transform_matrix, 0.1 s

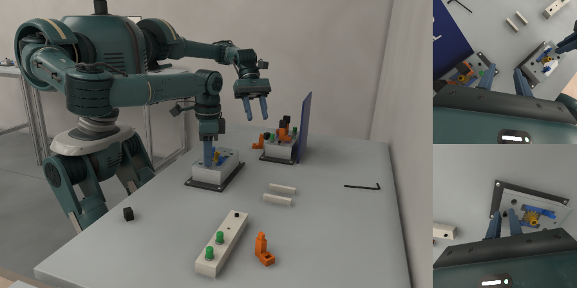R 427 -48 72, 0 0 -100, -56 83 0, 17. L 466 187 143, 45 -46 -77, -72 -70 0, 40. Base. Camera 869 -778 438, -46 81 -35, 87 50 1
right matrix: -0.827 -0.562 0.003 0.427 -0.562 0.827 -0.003 -0.048 -0.001 -0.005 -1.000 0.072; gripper: 0.017
left matrix: 0.535 -0.718 0.446 0.466 -0.549 -0.696 -0.463 0.187 0.643 0.003 -0.766 0.143; gripper: 0.040
base: 0.000 0.000 0.000

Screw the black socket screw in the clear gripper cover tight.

right matrix: -0.882 -0.471 0.003 0.427 -0.471 0.882 -0.003 -0.048 -0.002 -0.004 -1.000 0.072; gripper: 0.000
